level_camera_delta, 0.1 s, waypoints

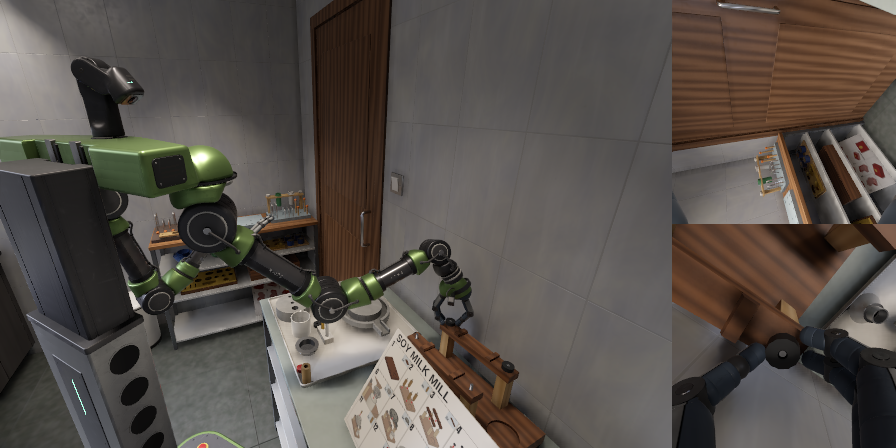R 350 632 806, -1 100 0, -92 0 38, 29, tips 0 -24 144, 12 22 146, -12 22 146. L -303 554 1257, 66 33 67, -26 94 -20, 126, tips 0 103 127, 12 -102 129, -12 -102 129. Base. Camera 805, 0 36 93, 100 1 0

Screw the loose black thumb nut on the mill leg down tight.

R500500500500459499496t500503500i500496500m500495499 L500499500t500500500i500500500m500500500 B500501500
